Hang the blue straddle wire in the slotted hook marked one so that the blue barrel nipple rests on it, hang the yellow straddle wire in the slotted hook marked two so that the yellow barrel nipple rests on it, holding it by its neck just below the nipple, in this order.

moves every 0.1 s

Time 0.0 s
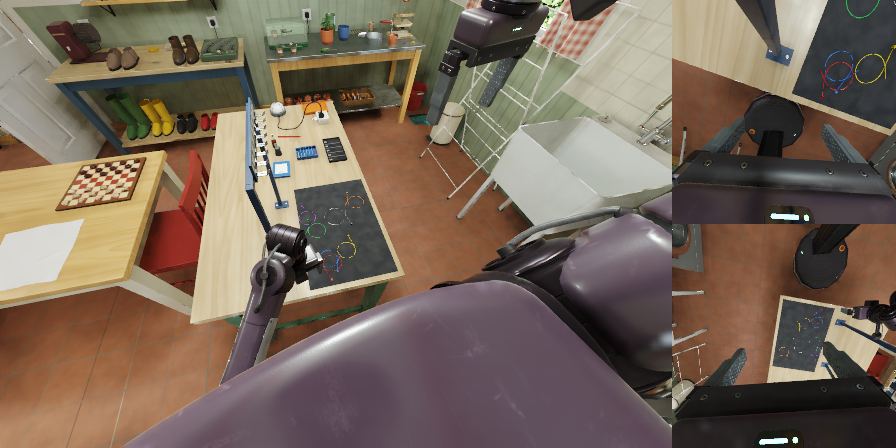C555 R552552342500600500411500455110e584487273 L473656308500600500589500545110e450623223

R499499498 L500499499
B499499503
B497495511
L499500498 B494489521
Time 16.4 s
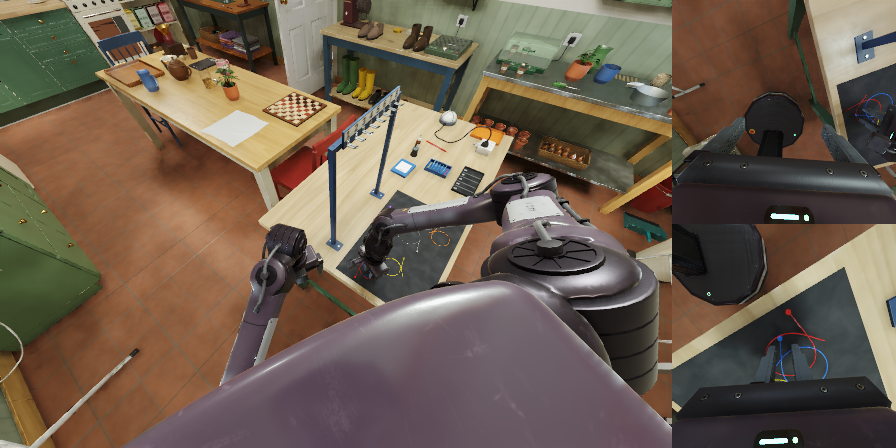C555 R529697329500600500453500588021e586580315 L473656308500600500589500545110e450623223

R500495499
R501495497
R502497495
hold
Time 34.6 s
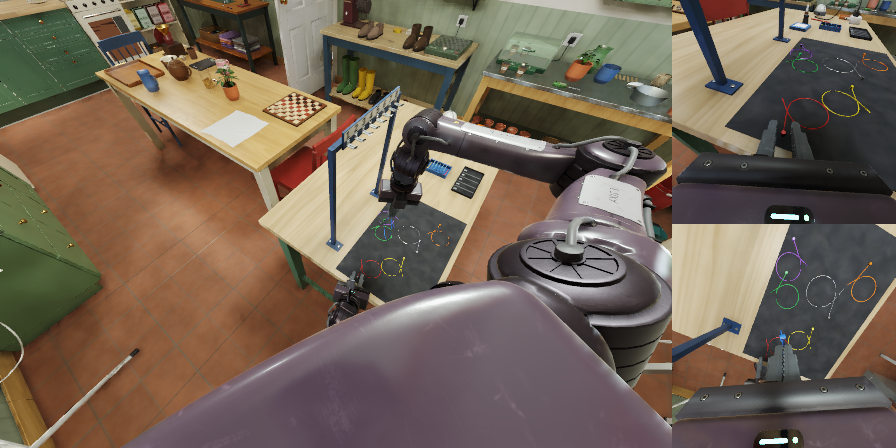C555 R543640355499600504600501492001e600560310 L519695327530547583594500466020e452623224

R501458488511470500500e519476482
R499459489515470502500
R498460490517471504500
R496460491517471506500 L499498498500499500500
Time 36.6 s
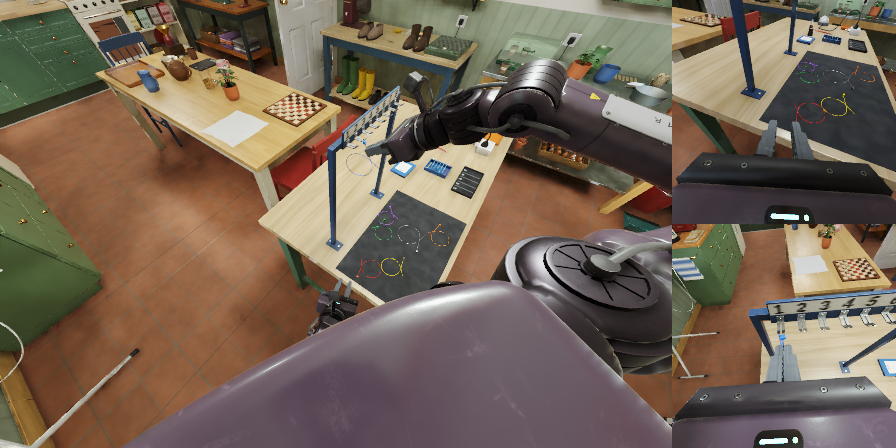C555 R518585361439564546560500580001e617543279 L506677315527547584595500469020e432624208

hold
hold
hold
hold
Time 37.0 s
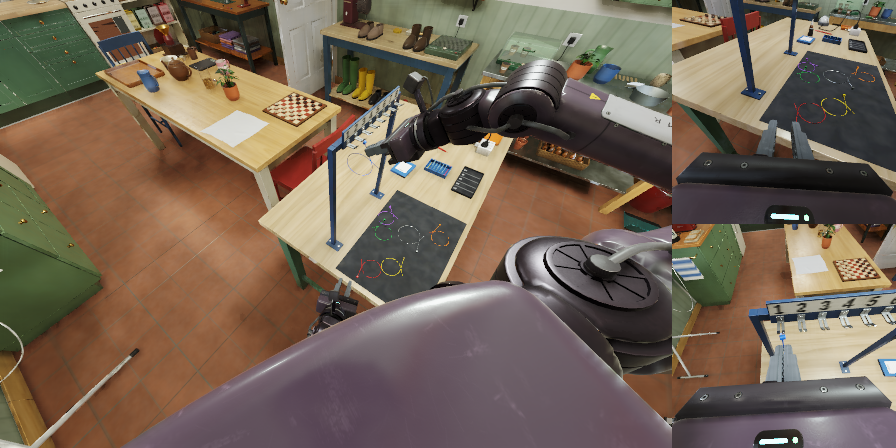C555 R518585361439564546560500580001e617543279 L506677315527547584595500469020e432624208

hold
hold
R500499497
hold
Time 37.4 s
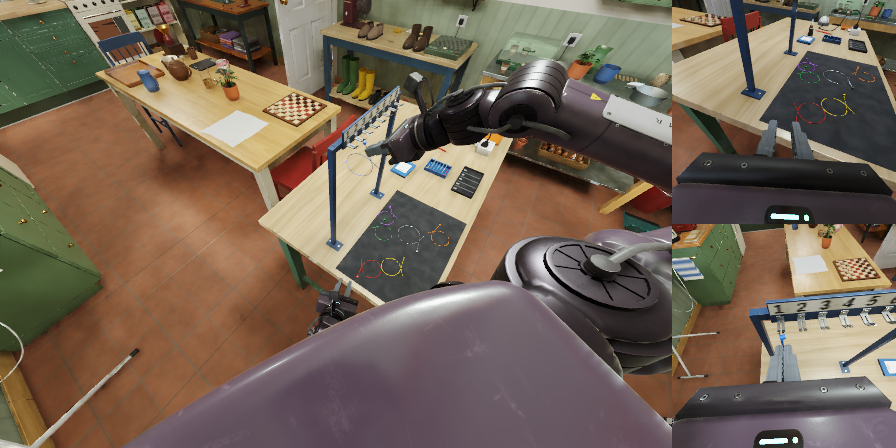C555 R519585360439564546560500580001e617543279 L506677315527547584595500469020e432624208

R499499498
hold
hold
R496502500
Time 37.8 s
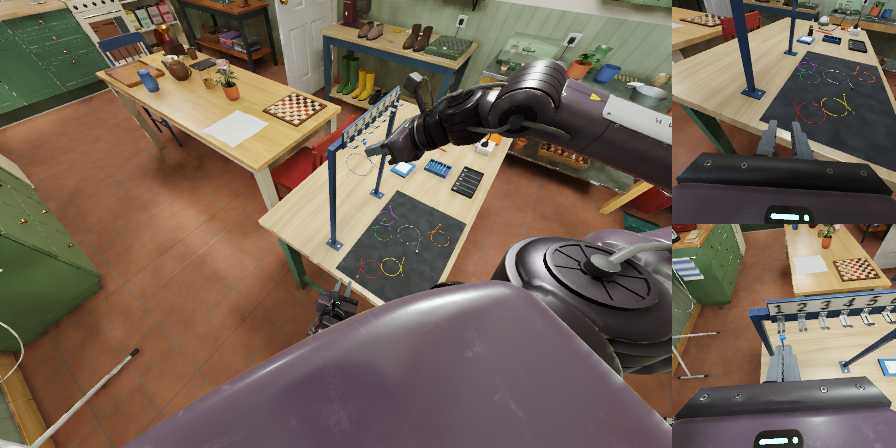C555 R518585361439564547560500580001e617543279 L506677315527547584595500469020e432624208

R493505501
R491505503
R491503504500501501500
R492501503
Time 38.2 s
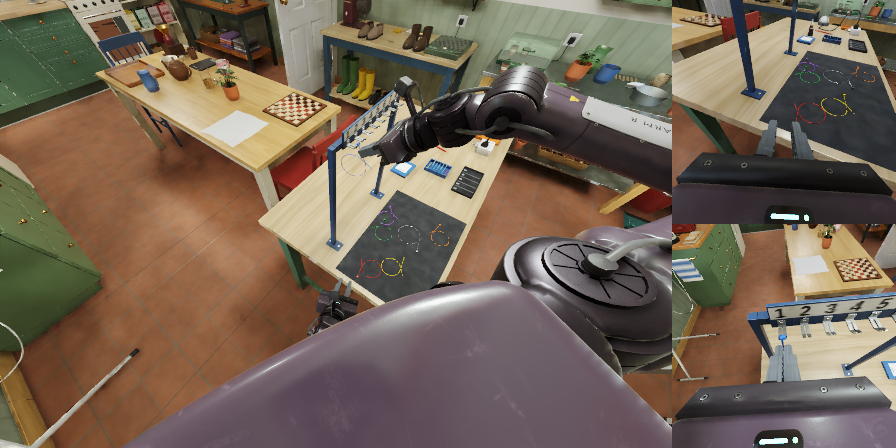C555 R515588363439564547561500579001e616544283 L506677315527547584595500469020e433624208

R494501502500500500500
R495501501
R496502501
R496503501
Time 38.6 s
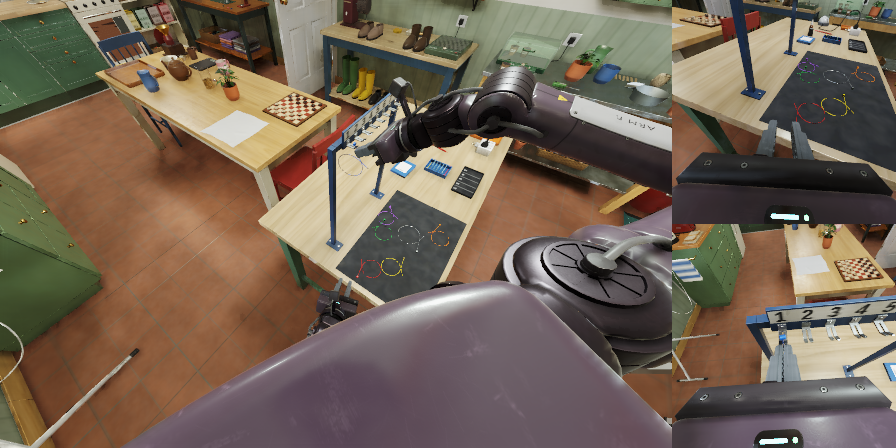C555 R513589364439564547561500579001e615545287 L506677315527547584595500469020e433624208

R497503500
hold
hold
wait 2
R499499499500500500512
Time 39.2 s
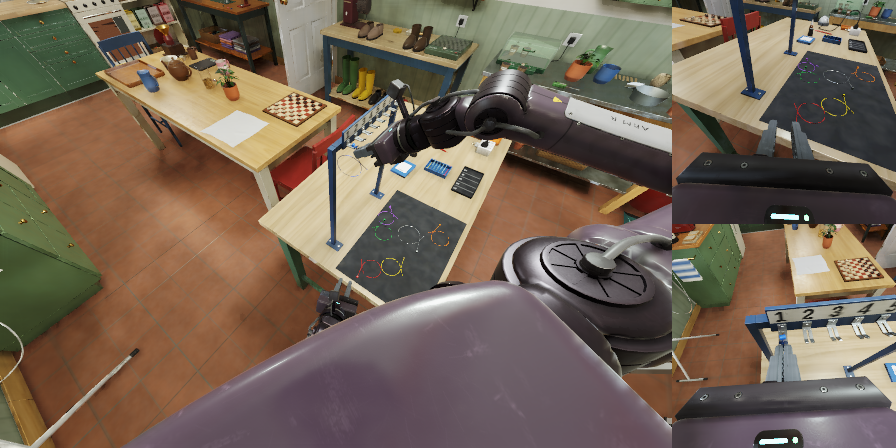C555 R512589364439564547561500579001e615545287 L506677315527547584595500469020e433624208

hold
hold
hold
hold
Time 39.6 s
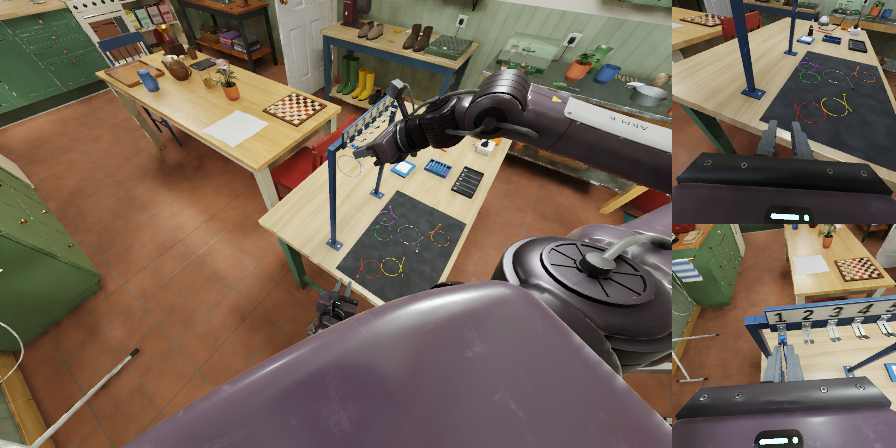C555 R512589365439564547561500579013e615545287 L506677314527547584595500469020e433624207

hold
hold
hold
hold
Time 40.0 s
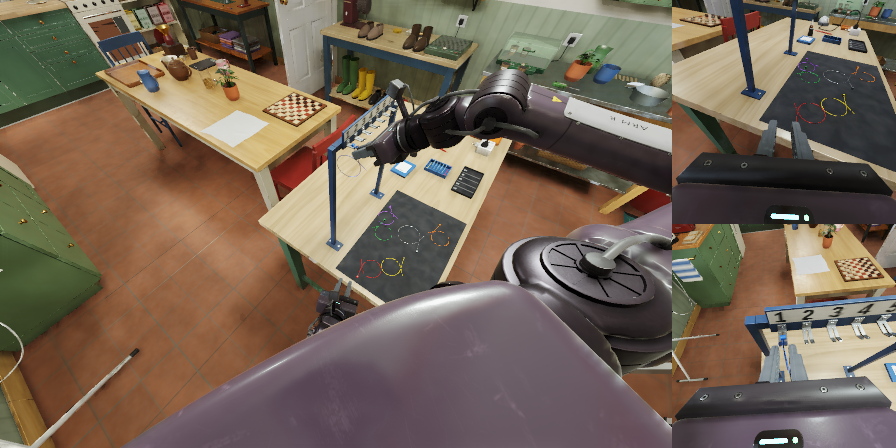C555 R512589364439564547561500579013e615545288 L506677315527547584595500469020e433624208

hold
hold
R504500495
R510500490
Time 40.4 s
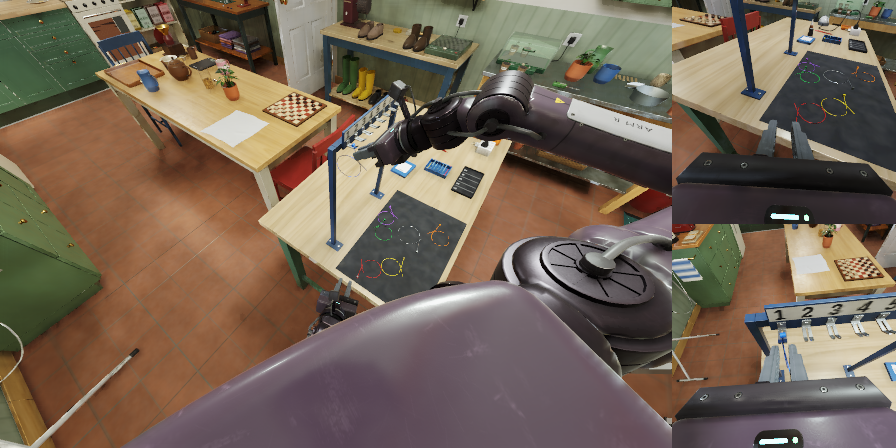C555 R514590363439564546561500579013e615545286 L506677314527547584595500469020e433624207

R519501484e510495472
R527503478500500499500e510492462
R536505472497500496500e508490457
R542509468494500491500e506490458
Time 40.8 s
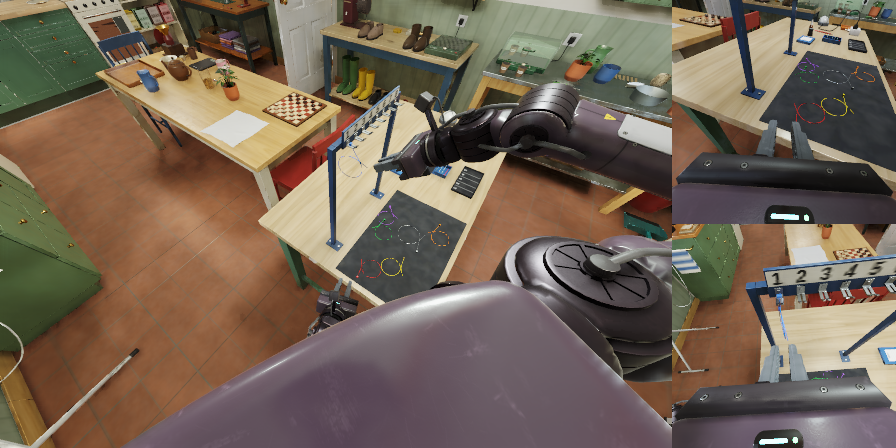C555 R527592353442568545561500579013e619541270 L506677315527547584595500469020e432624208

R544513467490501487500
R544517469487503483500
R543522471485508482500
R542525472484513483500
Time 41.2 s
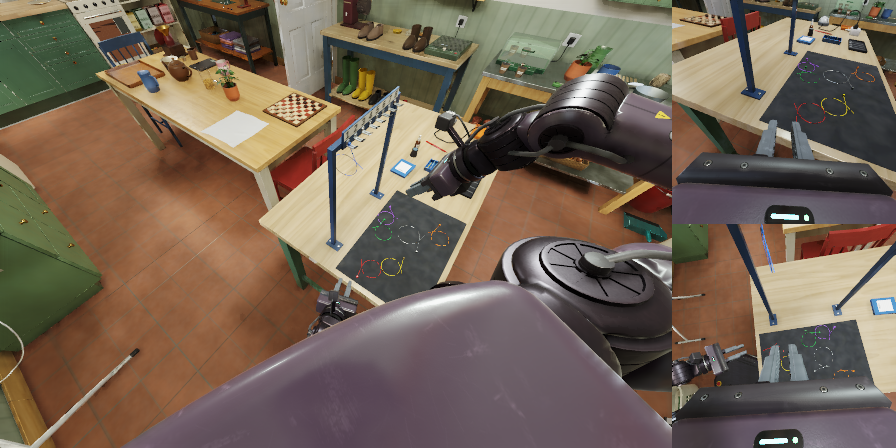C555 R546601340464587533568500573013e619536260 L506678315527547584595500469020e432624208

R541527474484517484500
R539529476484520485500
R536532478483522486500
R533535480482523488500e496495529
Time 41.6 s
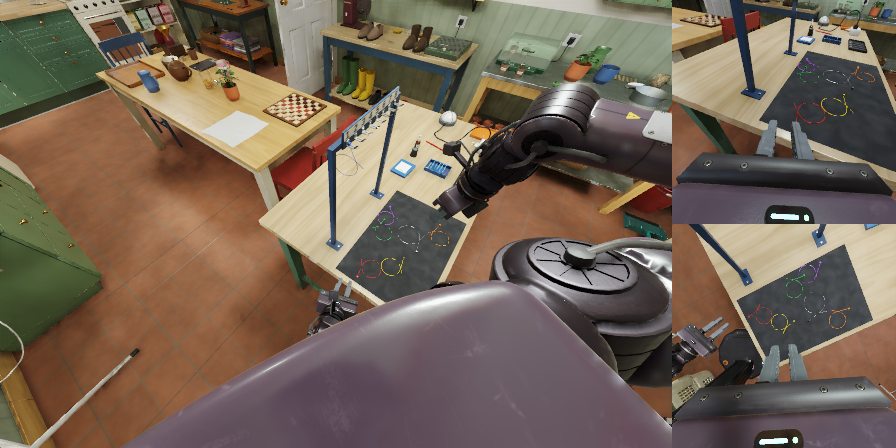C555 R563615330491598516587501549013e618532265 L506677315527547584595500469020e432624208

R531539483484523491500e496495525
R529543485487523494500
R525547487492524497500
R521551490498524499500
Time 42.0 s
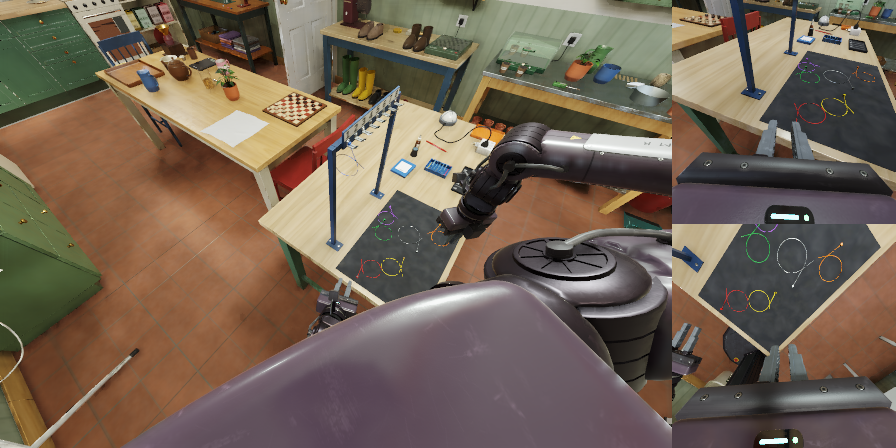C555 R575635324500600500599500514013e617531273 L506677315527547584595500469020e432624207

R515553495500524500500
R508555499500524500500
R500555506501524500500
R493554511501524500500
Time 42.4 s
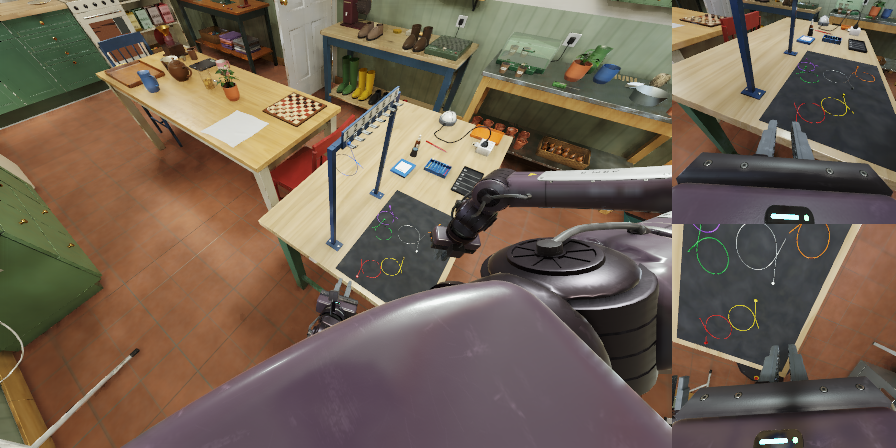C555 R578660326499600500597501477013e615538283 L506677315527547584595500469020e432624208

R485553515501521500500
R478550518501516500500
R475543519501510500500
R475535518
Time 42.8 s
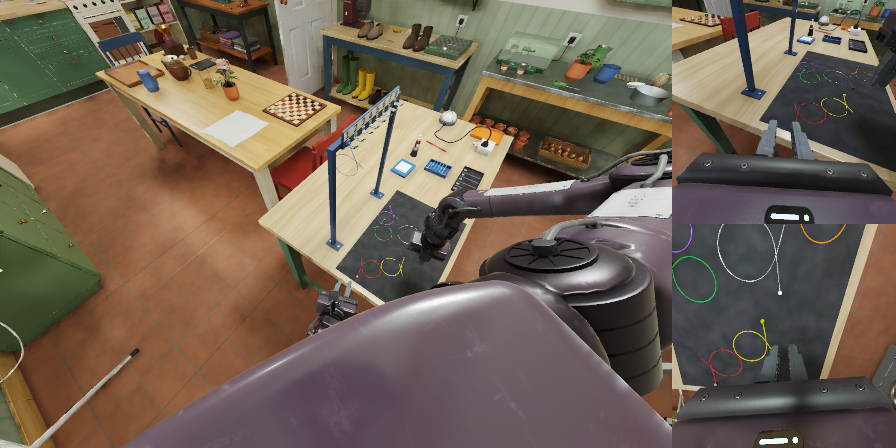C555 R569681334499600500590501457013e609555298 L506677314527547584595500469020e432624207

R479525514501501499500
R484516510
R489509507500500500500
R493505504
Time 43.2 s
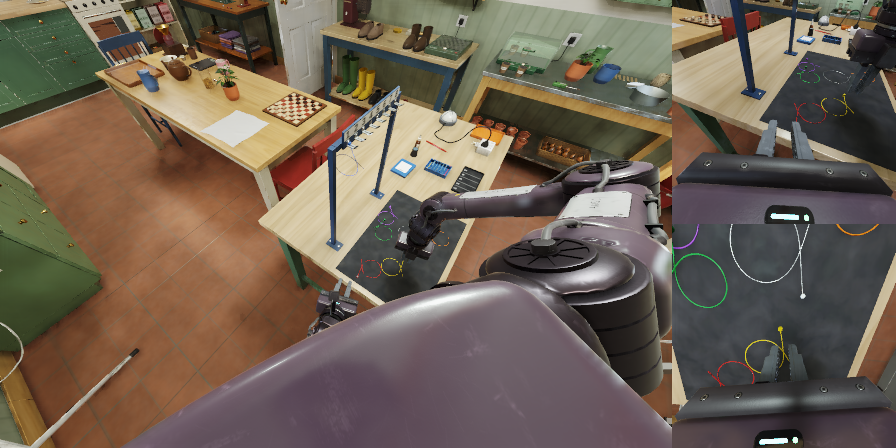C555 R563688339500600500590500457013e603565305 L506677314527547584595500469020e432624207

hold
hold
R500499499
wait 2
R500505499500499500500
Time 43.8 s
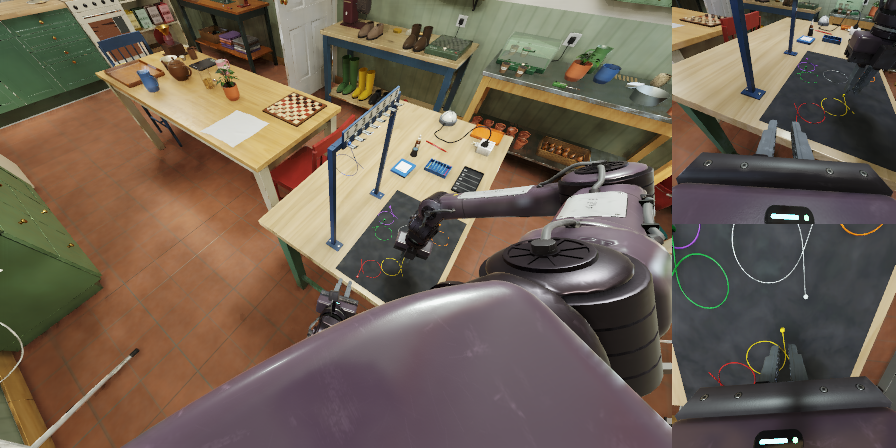C555 R562689339500600500590500457013e603565305 L506677314527547584595500469020e432624207

R501511499500498500500
R501514499500498500500
R501516499501498500500e492506507
R500513499e493506506
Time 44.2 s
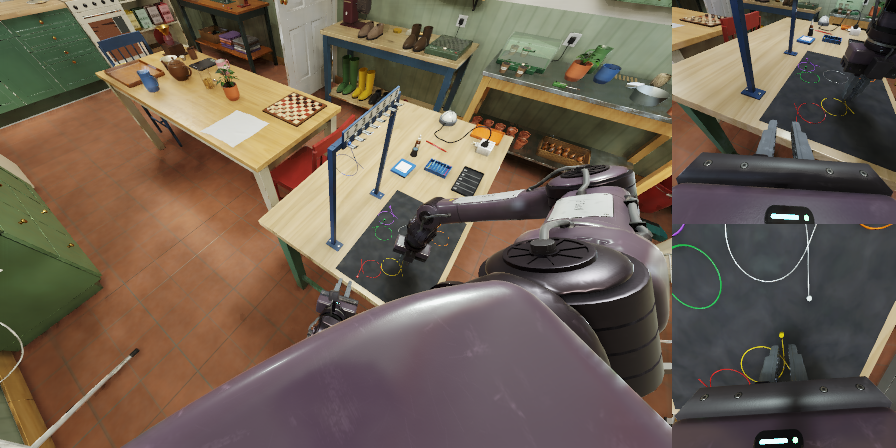C555 R563695339500600500591500460013e600568307 L506677314527547584595500469020e432624207

R499508500
R500504498
hold
hold
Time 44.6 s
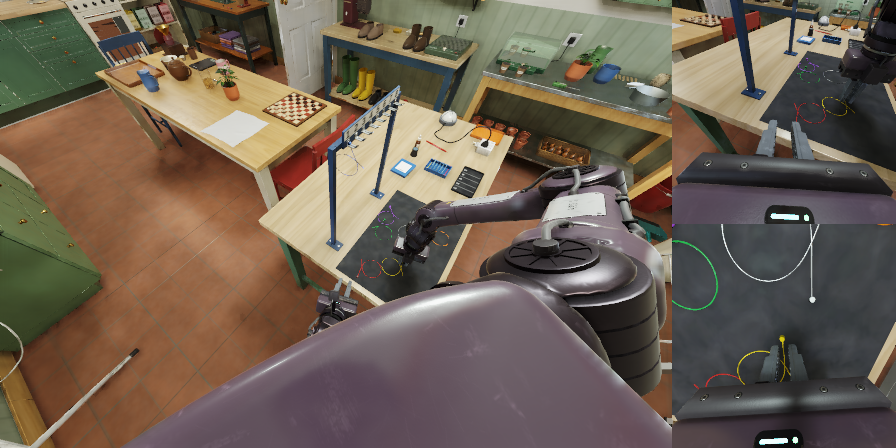C555 R563697339499600501591501460013e599569308 L506677315527547584595500469020e433624208

R501501499500499500497
hold
R501501498500500499500
hold
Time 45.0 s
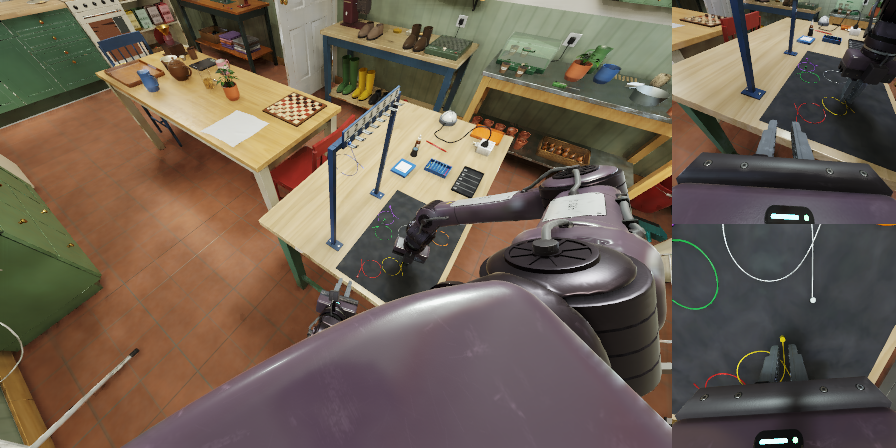C555 R563697339499600501592501460013e599569308 L506677315527547584595500469020e433624208

hold
hold
hold
hold
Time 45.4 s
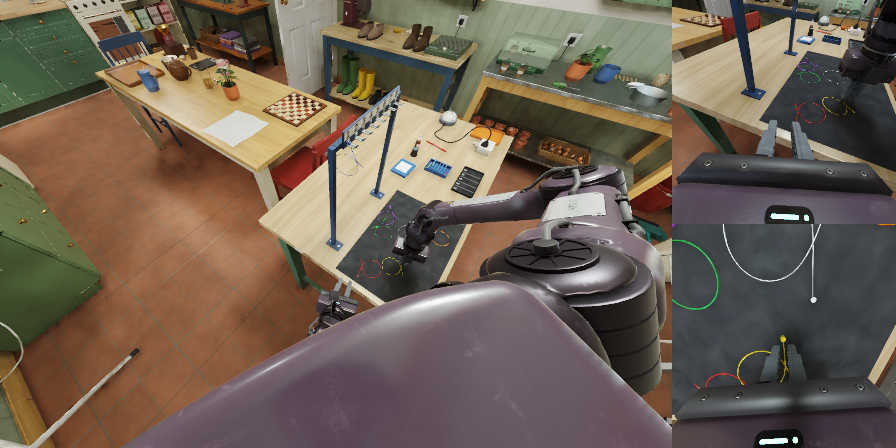C555 R562697339499600501592501460010e599569308 L506677315527547584595500469020e433624208

R502501498500500499497
hold
R502501498499500499497
hold
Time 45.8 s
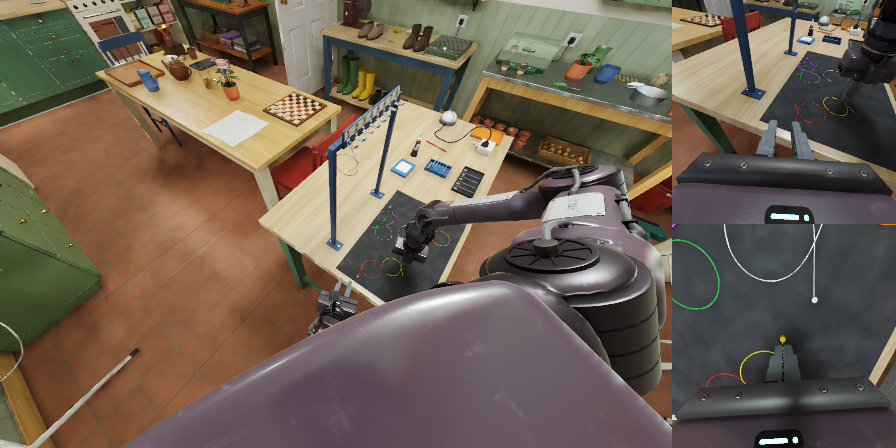C555 R562697340499600500592501460000e599570308 L506677315527547584595500469020e433624208

R503501497500500499500
hold
hold
hold
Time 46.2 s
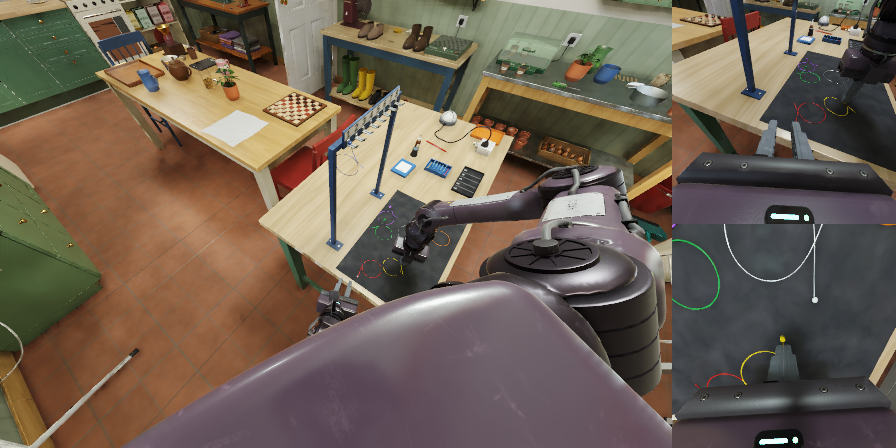C555 R562697340499600501592501460000e599570308 L507677315527547584595500469020e433624208

R503496498
R503490497
R500480498
R499470499
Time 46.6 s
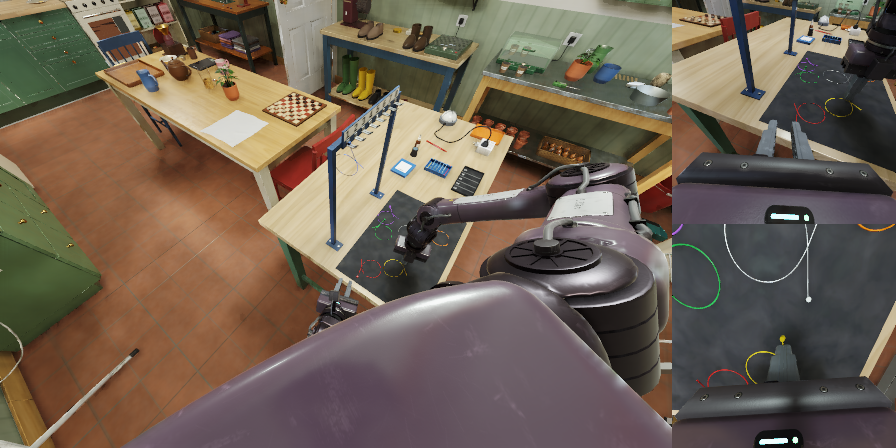C555 R563693339500600500592500460000e601567307 L506677314527547584595500469020e432624207

R499465499
R499465499
R500472499
R500479499
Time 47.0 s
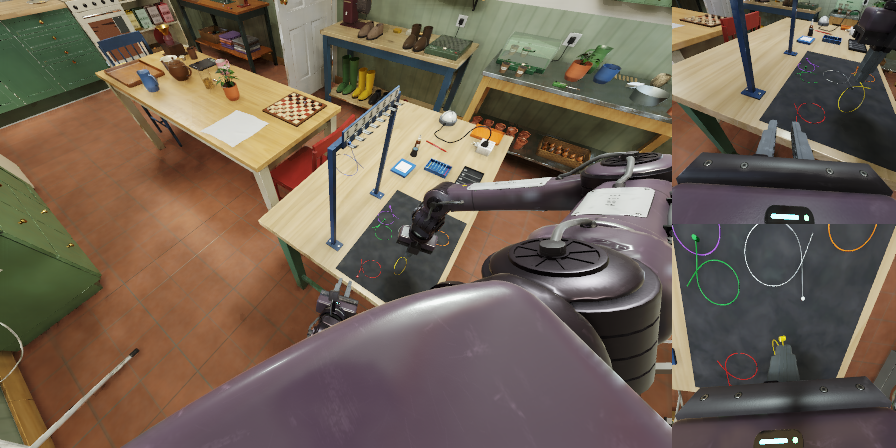C555 R563679339500600501592500460000e606559303 L506677314527547584595500469020e432624208

R499486499
R499491499
R500495498
hold
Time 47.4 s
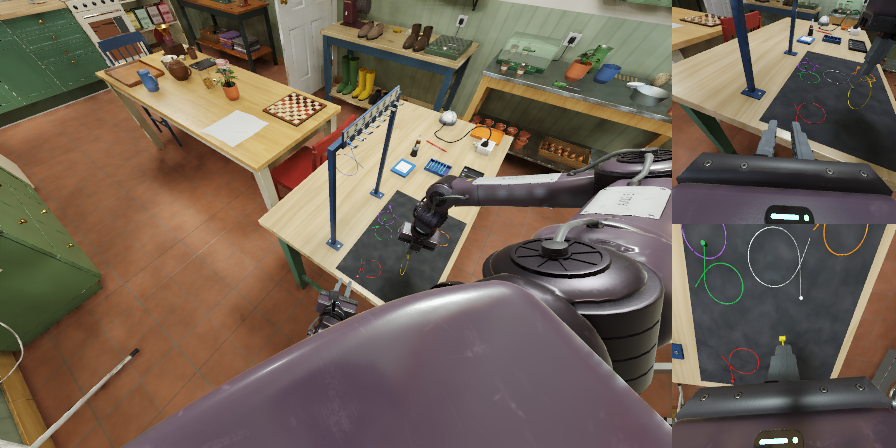C555 R563675339500600500592500460000e607557302 L506677314527547584595500469020e432624207

hold
hold
hold
hold
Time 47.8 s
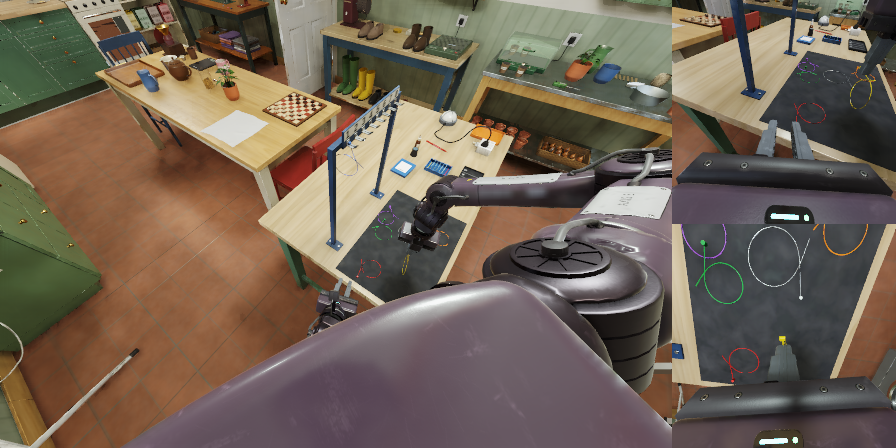C555 R563675339500600500592500460000e607557302 L506677314527547584595500469020e432624207

R499500499
hold
R500499499
hold
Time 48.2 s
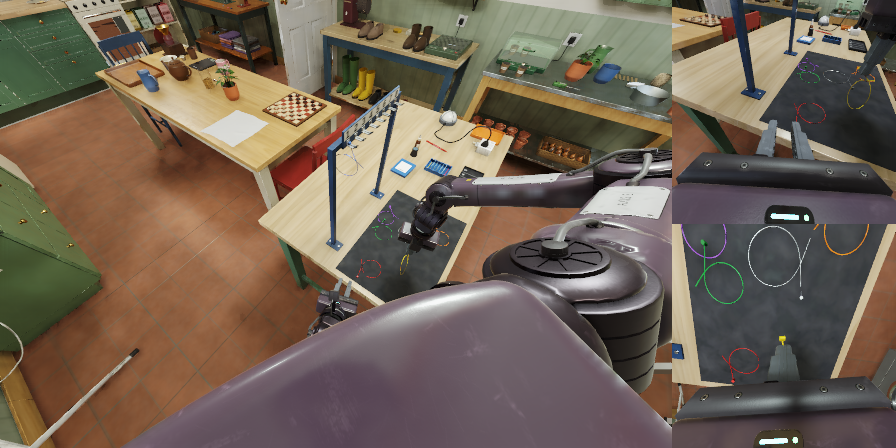C555 R563675339500600500592500460000e607558302 L506677314527547584595500469020e432624207

R500499499
hold
R499498499
R499493499
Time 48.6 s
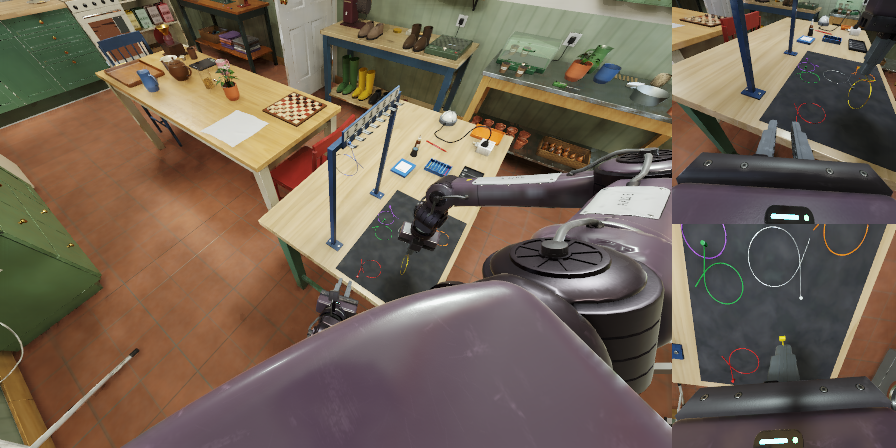C555 R563675339500600500592500460000e607558302 L506677314527547584595500469020e432624207

R500486499500499500500
R499475499500496500500
R497463500500491500500
R494454501500483500500
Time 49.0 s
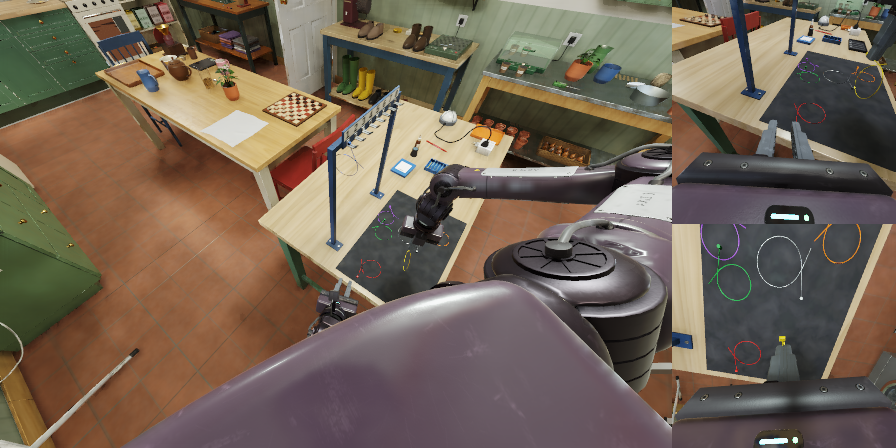C555 R562664339500600500594500467000e609553299 L506677314527547584595500469020e432624207

R493449502500476500500
R491447504500472500500
R490447505501471500500
R488449506507471500500
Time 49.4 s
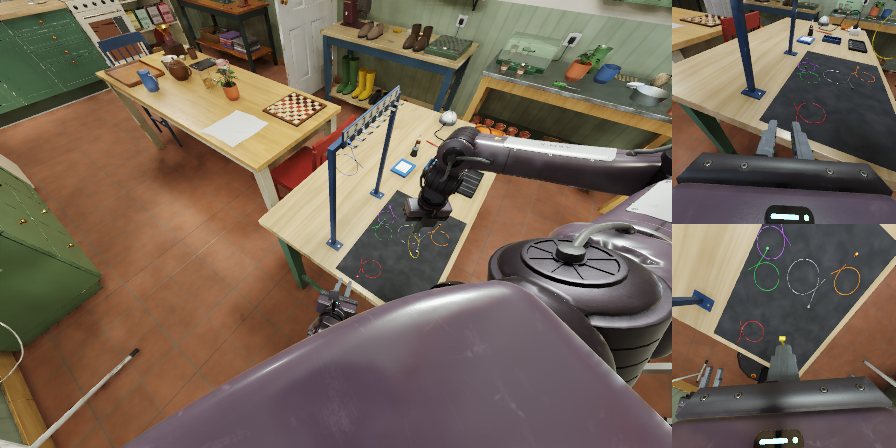C555 R559641342499600501600501506000e611549295 L506677314527547584595500469020e432624207

R487450506513472502500
R486452506517473506500
R485454507519474509500e514486460
R484456509519475511500e513489456
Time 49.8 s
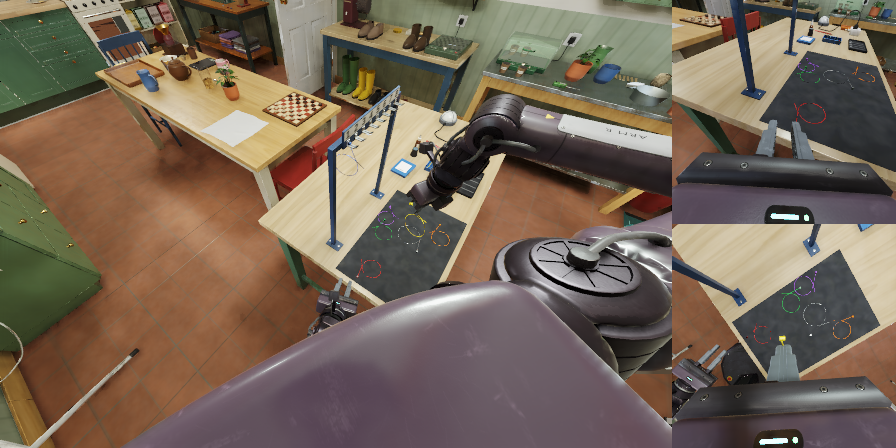C555 R553620345487596524588500547000e617542282 L506677314527547584595500469020e433624207

R481457511519475513500e509491457
R479459513518476515500
R476458515517478518500
R472459518517485520500
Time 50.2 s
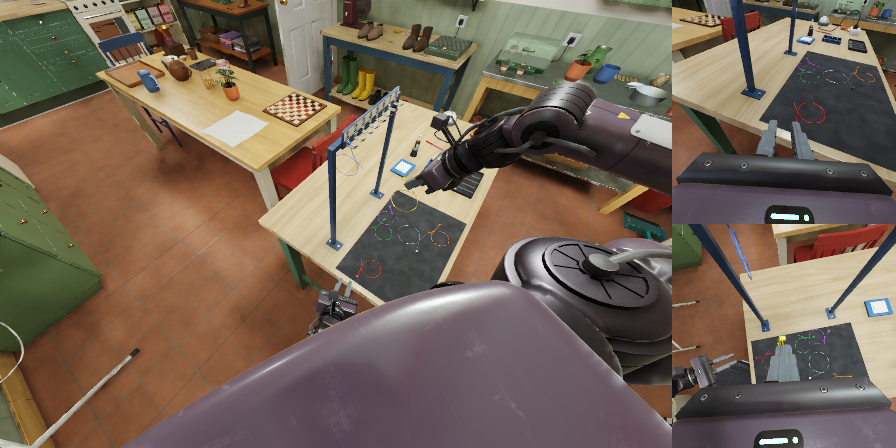C555 R544602352456581539566500575000e619540265 L506677315527547584595500469020e432624208

R468461520516492520500
R466467522512497516500
R466474523508500511500e499511523
R471483519
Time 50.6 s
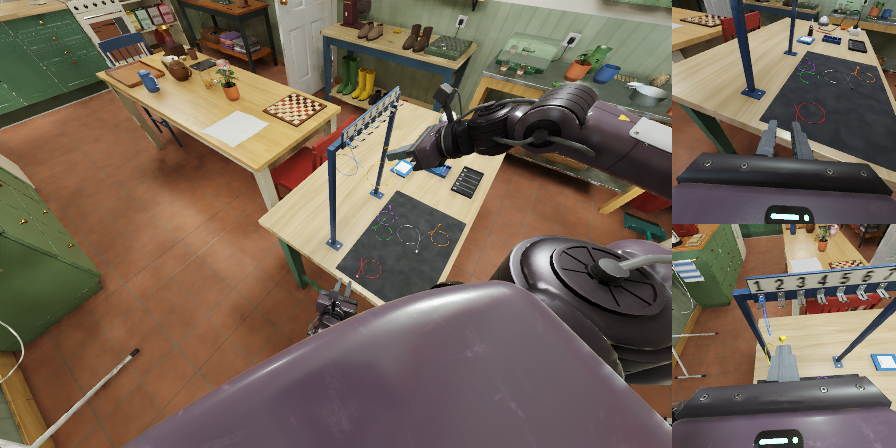C555 R530588362436560549560500580000e619544268 L506677315527547584595500469020e432624208

R478491514501500502500
R486495508
R492497503
R496498500
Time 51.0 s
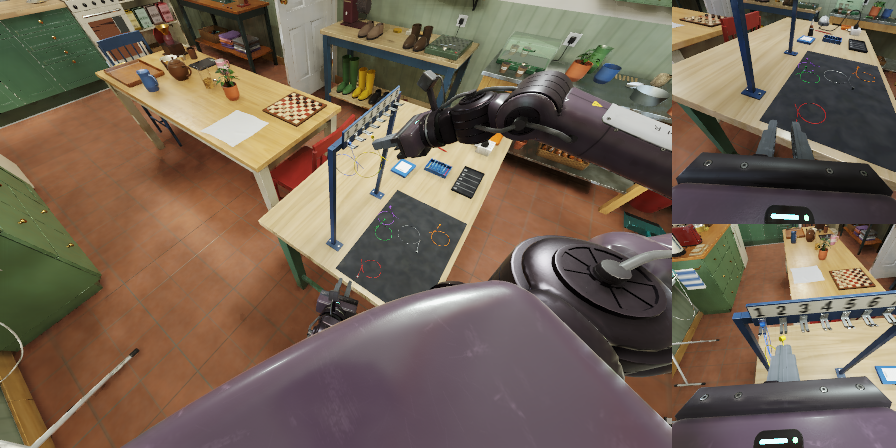C555 R523585367435559549560500580000e618545276 L506677314527547584595500469020e433624207

hold
hold
R499499499
hold
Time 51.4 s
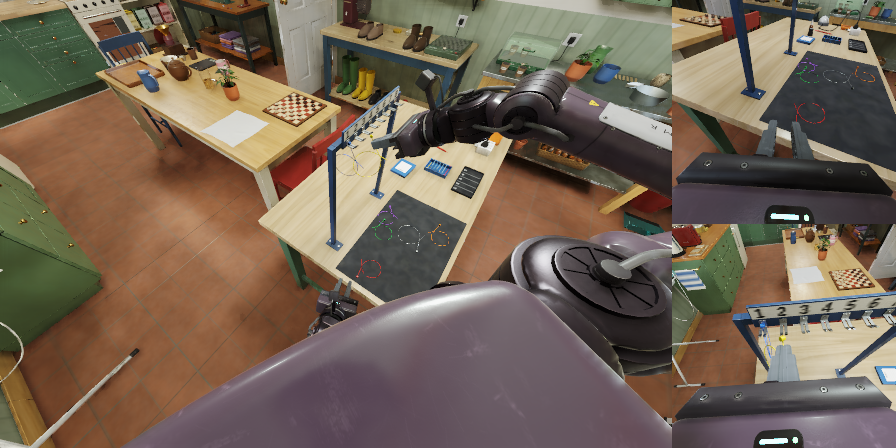C555 R523585367435558549560500580000e618545277 L506677315527547584595500469020e432624208

hold
hold
hold
hold
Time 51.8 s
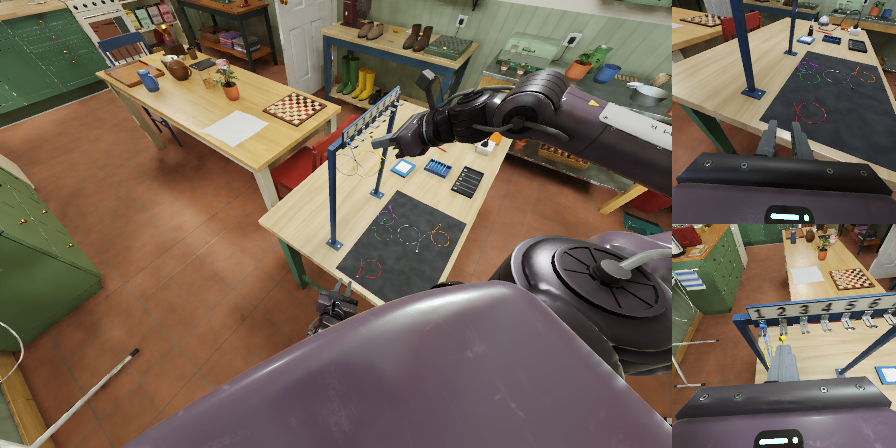C555 R523585367435558549560500580000e618545277 L506677315527547584595500469020e432624208

hold
R500498498
hold
hold
hold
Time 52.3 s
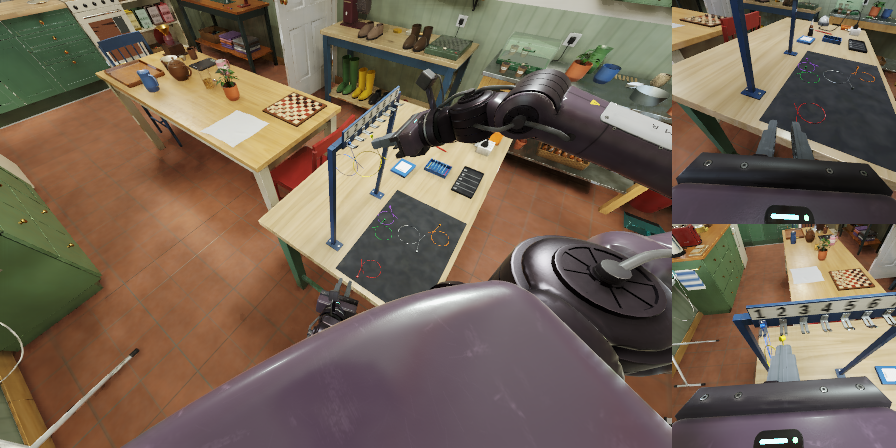C555 R523585367435558549560500580000e618545277 L506677315527547584595500469020e432624208

R497503501
R494507503500500499500
R492506504
R492502505
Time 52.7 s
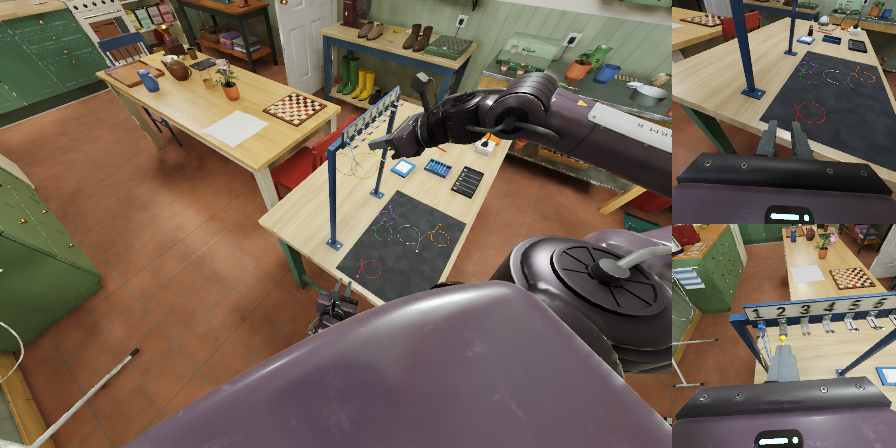C555 R521587369436559549560500580000e617545280 L506677315527547584595500469020e432624208

R493500504
R495500502
R496501501
R496502501
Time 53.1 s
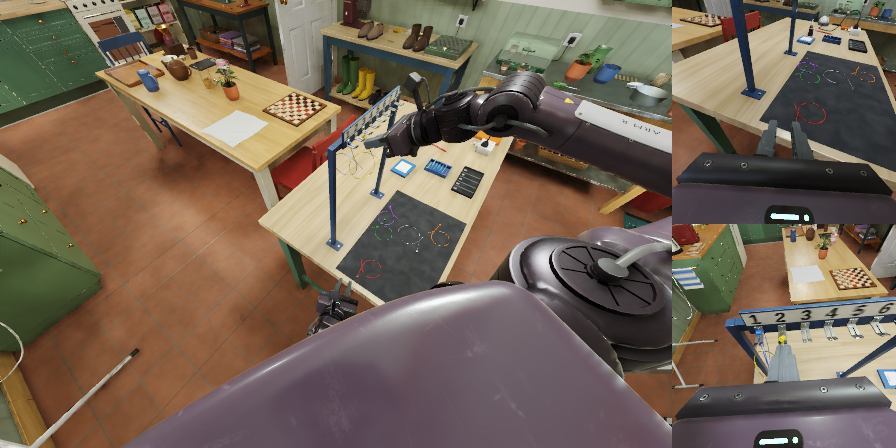C555 R518588371436559549560500580000e616546283 L506677315527547584595500469020e432624207

R496503501
R496503500
R498502499
hold
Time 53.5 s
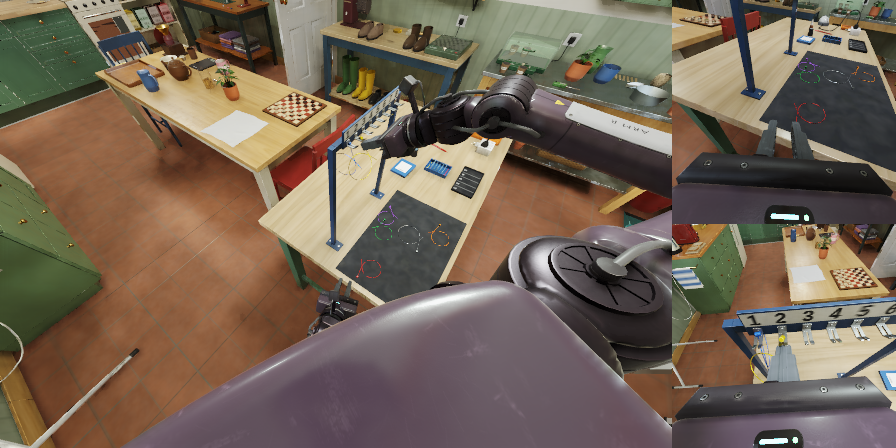C555 R517589372436559549560500580000e616546285 L506677314527547584595500469020e432624207

hold
hold
hold
hold
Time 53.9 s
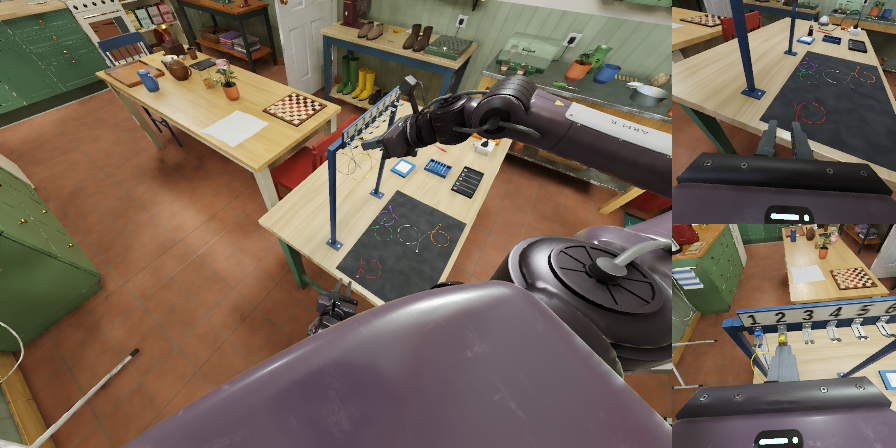C555 R517589372436559549560500580000e616546285 L506677315527547584595500469020e432624208

hold
hold
R499499498500501500513
hold
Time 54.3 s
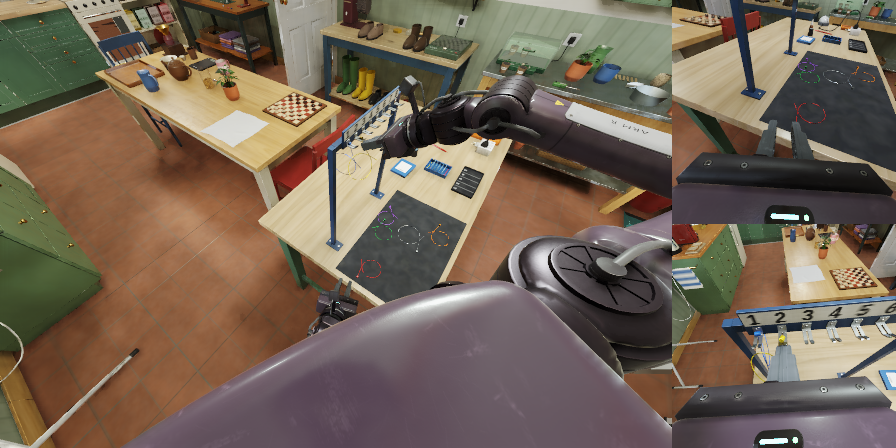C555 R517589372436559549561500579000e616546285 L506677315527547584595500469020e432624208

hold
R500499499
hold
hold
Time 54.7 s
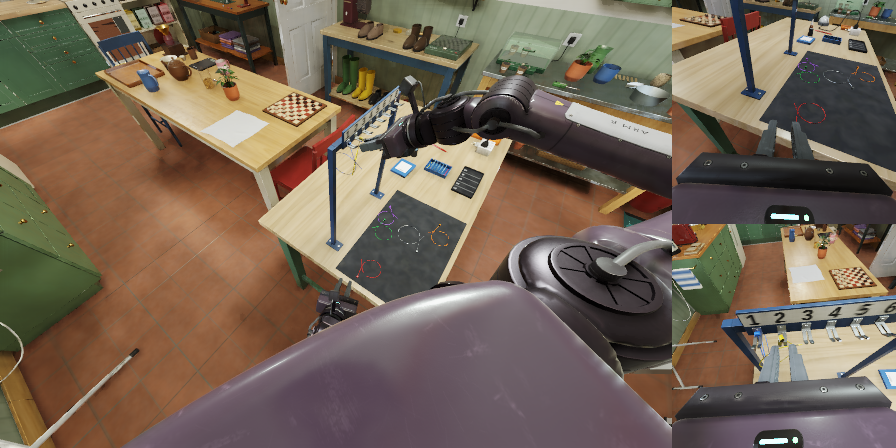C555 R517589372436559549561500579013e616546285 L506677315527547584595500469020e432624207

R501499497
R505500494
R512501489
R520502482
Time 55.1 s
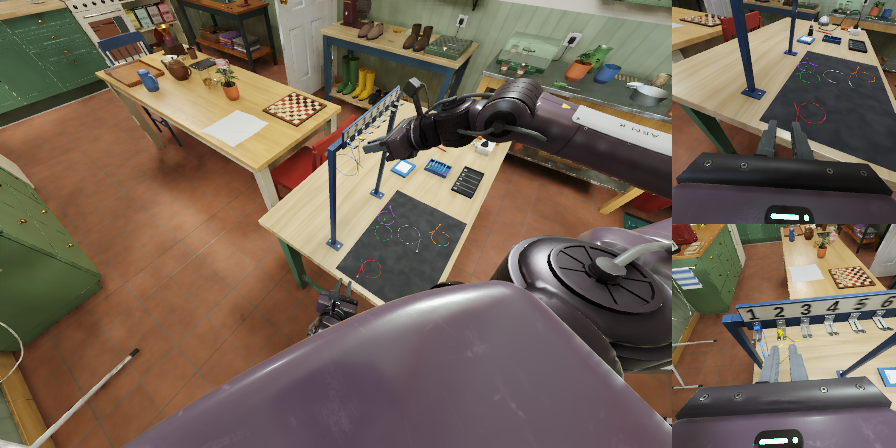C555 R520590370436559549561500579013e617545281 L506677314527547584595500469020e433624207

R526503478
R529502476e507495460
R527503478e504496463
R520502483e502496471
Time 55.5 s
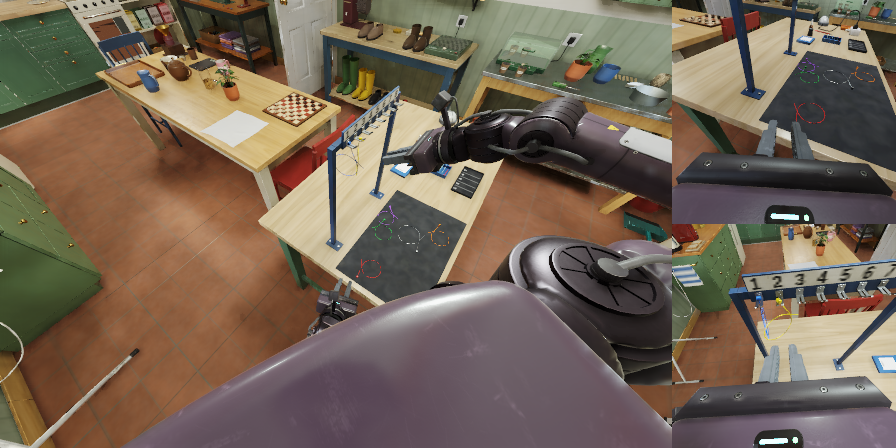C555 R532591361436559550561500579013e619542264 L506677315527547584595500469020e432624208

R514502488e500498481
R509501492
R505500494
hold
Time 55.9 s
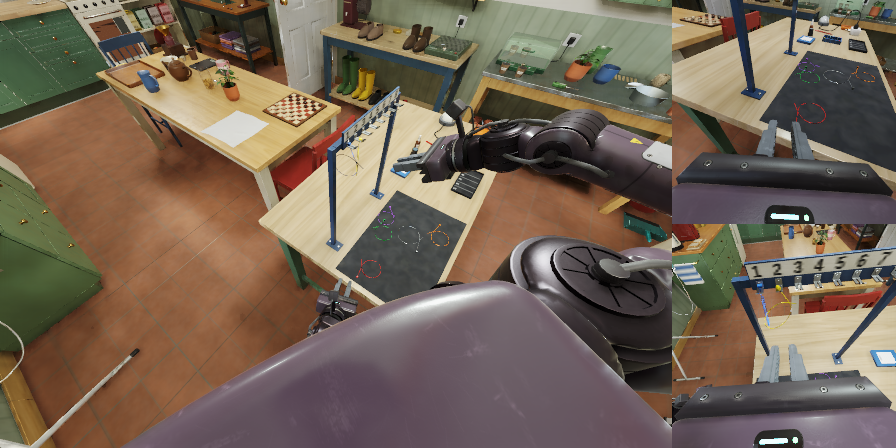C555 R537593357436559549561500579013e620542257 L506678315527547584595500469020e432624208

hold
hold
hold
hold
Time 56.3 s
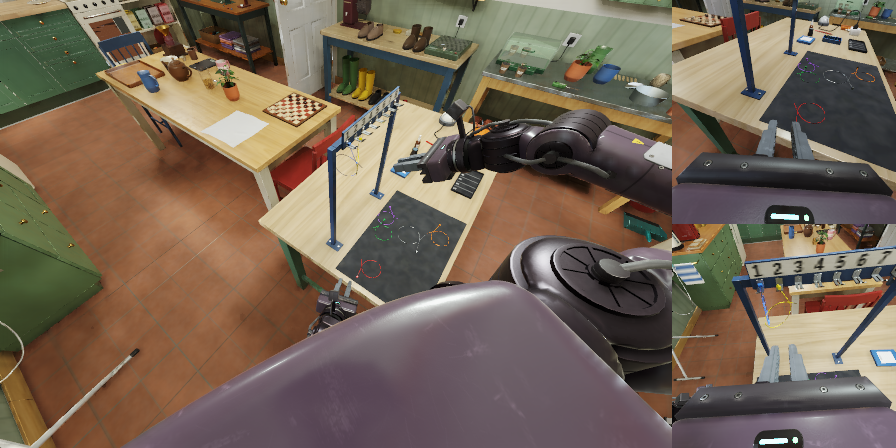C555 R537593357436559549561500579013e620542257 L506678315527547584595500469020e432624208

hold
hold
hold
hold
